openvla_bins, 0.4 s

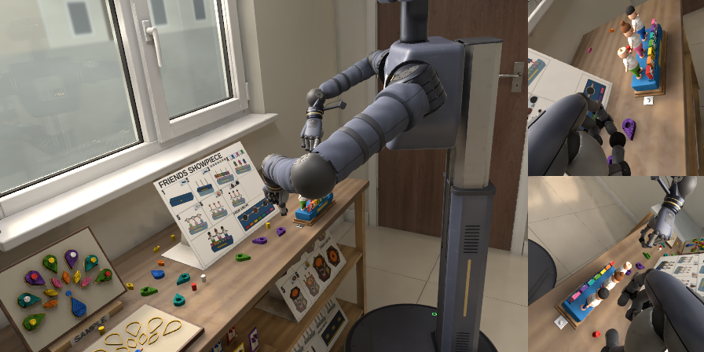R 201 -78 1583, 10 93 36, -31 38 -87, 20, tips 17 23 107, 17 71 108, 6 43 74, -10 40 66, -21 39 59. L 61 117 1327, 10 93 36, 3 36 -93, 7, tips 18 -31 106, 18 -62 108, 6 -45 62, -10 -43 56, -22 -42 51. Base. Camera 1443, -10 -93 -36

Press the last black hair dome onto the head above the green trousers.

128 128 128 128 128 128 52 128 128 128 128 128 128 128 128 128 128 128 128 128 128 128 158 75 180 130 134 131 0 128 128 128 128 128 128 128 128 128 128 128 128 128 128 128 128 128 128
